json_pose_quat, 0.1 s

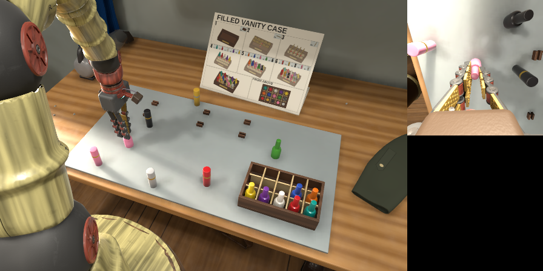R 513 327 81, 0 0 -100, 100 10 0, 15. Base. Camera -22 -247 820, 61 32 -72, 45 -89 -1
{"arm": {"position": [0.513, 0.327, 0.081], "rotation": [0.001, 0.671, 0.741, 0.001], "gripper": 0.015}, "base": [0.000, 0.000, 0.000]}

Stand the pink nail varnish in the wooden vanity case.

{"arm": {"position": [0.514, 0.328, 0.091], "gripper": 0.000}}
